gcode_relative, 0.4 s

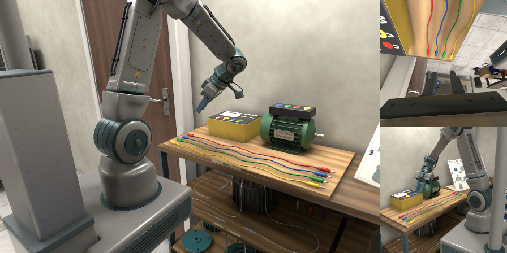R 462 40 173, -4 63 -78, -98 -18 -9, 28. Camera -292 -500 406, 74 59 -31, 61 -79 -6

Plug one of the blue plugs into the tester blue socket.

G91 G1 X23.5 Y44.2 Z-58.6 A4.4 B4.8 C-11.8 S27.6
